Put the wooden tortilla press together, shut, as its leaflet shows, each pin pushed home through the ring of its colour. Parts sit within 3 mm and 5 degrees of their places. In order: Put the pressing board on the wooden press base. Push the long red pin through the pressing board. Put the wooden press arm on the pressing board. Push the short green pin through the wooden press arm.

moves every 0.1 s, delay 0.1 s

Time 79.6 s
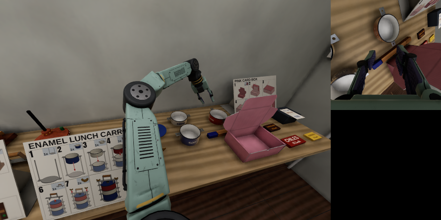C535 R570590402556583505581446476047e480545326

R551523487515527498500e533499505
R547520488514525498500e533500504
R544518488514524498500e532500502
R539516489514522498500e529500501
R534513490514519498500e525498499
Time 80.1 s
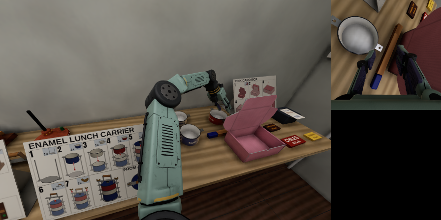C535 R596601396560580498556457429047e499546329

R531512491513517498500e523499498
R527510492511515498500e520500498
R522508493509513498500e517500499
R517506494508510499500e513499498
R512504496506507499500e509499498
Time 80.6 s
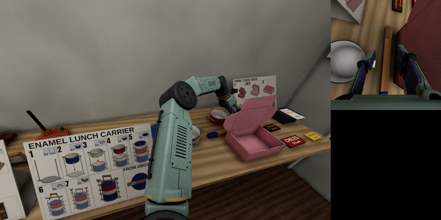C535 R611607391561579497530472409047e511546328

R508502498504504499500
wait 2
R500500500500500500500
hold
R500500500
R502507499
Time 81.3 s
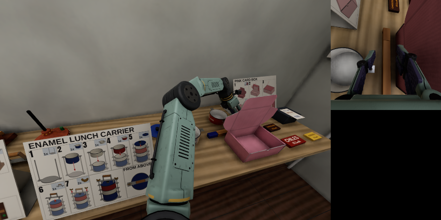C535 R614608391562578497525477406047e514545328

R506520498e499514506
R511533496e498525510
R513541495e499531511
R514540494501500500500e503527508
R512536494
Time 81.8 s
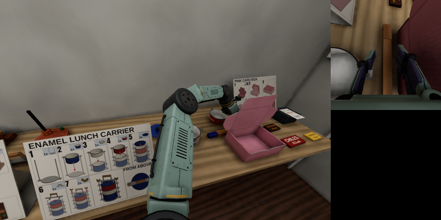C535 R618620389562579497525477406047e514554331

R508526496
R505519497
R503511498
hold
hold
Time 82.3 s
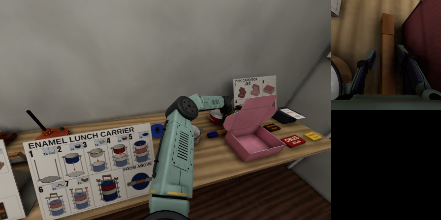C535 R622633387562579498525478406047e516562333

R500500500
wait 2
R500500500500500500460
R500500500500500500460
R500500500500500500460
R500500500500500500460
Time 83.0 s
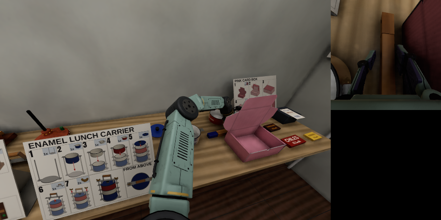C535 R622633387562579498525478406043e516562333

R500500501500500500464
hold
hold
hold
R500498501
